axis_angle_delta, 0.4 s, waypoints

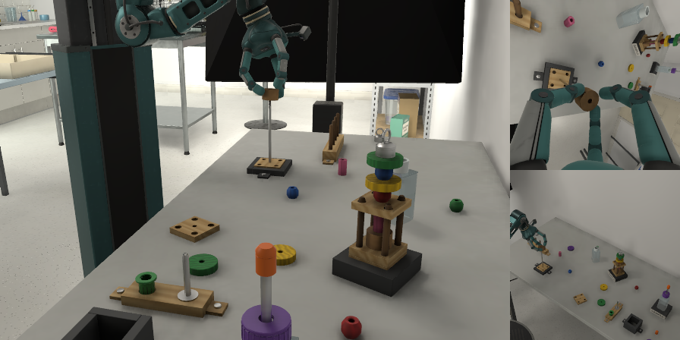R 400 133 184, 55 -28 -79, 25 -84 47, 30, tips 0 -27 152, 14 8 149, -23 13 151. Base. Camera 1193 -589 372, -72 61 -33, 65 76 -1

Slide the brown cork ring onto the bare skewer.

position: 0.0 -0.1 -8.3; gripper: 1.5; thumb: 0.0 0.8 -0.3; index: 0.0 0.0 0.0; middle: 0.8 -0.5 -0.3
base: 0.0 0.0 0.0
